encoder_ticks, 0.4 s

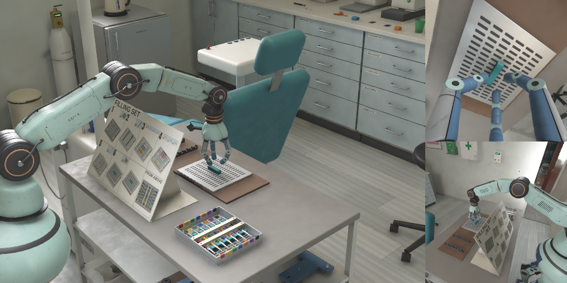R joints 6 56 54 0 64 -7, 655 -71 64, 0 -1 -100, 100 1 0, 33, tips 0 -24 147, 21 12 146, -21 13 147. Torso joints 305. Base. Camera -466 -1467 1015, 56 70 -44, 77 -63 -3
2116,2689,2668,2052,2773,1971,33,0,-24,147,21,12,146,-21,13,147,305,0,0,2048

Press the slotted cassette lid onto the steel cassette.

2116,2695,2668,2054,2766,1971,33,0,-24,147,21,12,146,-21,12,147,305,0,0,2048
